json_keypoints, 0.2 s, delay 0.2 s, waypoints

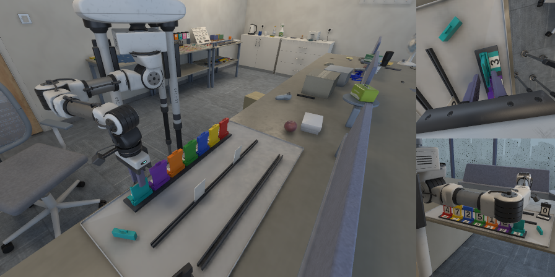R 663 -162 103, 0 0 -100, -91 -42 0, 26. Base. Camera 1147 -172 567, -73 39 -56, 46 89 2
{"arm": {"points": [662.5, -162.7, 222.7, 683.4, -152.7, 102.7, 641.8, -171.9, 102.6]}, "base": [0.0, 0.0, 0.000]}

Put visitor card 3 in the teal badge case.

{"arm": {"points": [660.6, -98.3, 264.6, 680.9, -88.4, 144.5, 639.4, -107.8, 144.6]}, "base": [-0.6, 0.3, 0.000]}
